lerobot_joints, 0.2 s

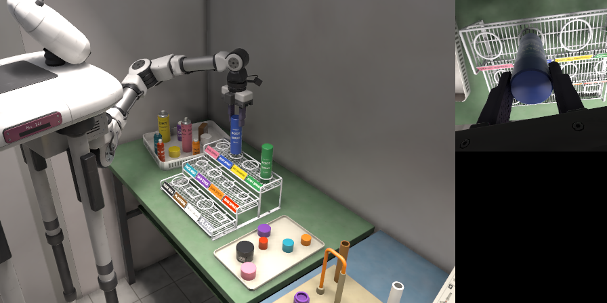R joints -27 111 75 93 68 102 115, 693 -204 272, 0 -1 -100, -12 -99 1, 40. Torso joints 588. Base. Camera -381 -1081 958, 66 56 -51, 65 -76 1
{"j1.pos": -26.5, "j2.pos": 110.6, "j3.pos": 75.2, "j4.pos": 93.4, "j5.pos": 68.1, "j6.pos": 102.2, "j7.pos": 114.9, "grip.pos": 36, "t1.pos": 588.4, "forward.pos": 0.0, "left.pos": 0.0, "turn_left.pos": 0.0}

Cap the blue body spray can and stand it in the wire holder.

{"j1.pos": -26.7, "j2.pos": 109.6, "j3.pos": 76.0, "j4.pos": 94.3, "j5.pos": 69.0, "j6.pos": 101.2, "j7.pos": 114.7, "grip.pos": 25, "t1.pos": 588.4, "forward.pos": 0.0, "left.pos": 0.0, "turn_left.pos": 0.0}
